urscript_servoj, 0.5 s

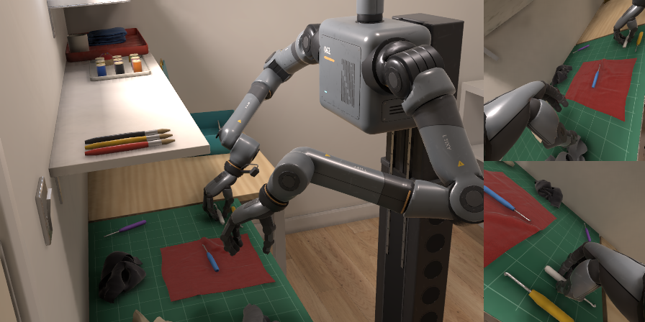R joints 4 69 -43 114 -163 43 -116, 404 -254 797, -1 1 -100, 100 -1 -1, 10, tips 17 34 123, 25 60 125, 6 60 124, -13 57 121. L joints -10 40 -17 134 36 -68 -1, 438 192 944, 0 0 -100, -80 60 0, 50, tips 17 -13 124, 27 -80 125, 6 -80 125, -16 -80 121. Torso joints 756. Base. Camera 732 1206 1581, -25 -89 -38, -95 29 -6
servoj([0.0633, 1.2103, -0.7588, 1.9858, -2.8485, 0.7518, -2.0212]) # right
rq_move(230) # right
set_thumb([0.017, 0.034, 0.123]) # right
set_index([0.025, 0.060, 0.125]) # right
set_middle([0.006, 0.060, 0.124]) # right
set_ring([-0.013, 0.057, 0.121]) # right
servoj([-0.1780, 0.7028, -0.2975, 2.3301, 0.6366, -1.1878, -0.0170]) # left
rq_move(121) # left
set_thumb([0.017, -0.013, 0.124]) # left
set_index([0.027, -0.080, 0.125]) # left
set_middle([0.006, -0.080, 0.125]) # left
set_ring([-0.016, -0.080, 0.121]) # left
set_torso([0.756])
set_base([0.000, 0.000, 0.0000])

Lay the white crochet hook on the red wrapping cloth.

servoj([0.0678, 1.2261, -0.7522, 2.0063, -2.8320, 0.7637, -2.0213]) # right
rq_move(255) # right
set_thumb([0.018, 0.044, 0.120]) # right
set_index([0.024, 0.053, 0.123]) # right
set_middle([0.006, 0.058, 0.124]) # right
set_ring([-0.013, 0.055, 0.121]) # right
rq_move(123) # left
set_thumb([0.017, -0.014, 0.124]) # left
set_index([0.027, -0.081, 0.125]) # left
set_base([0.000, 0.000, 0.0001])
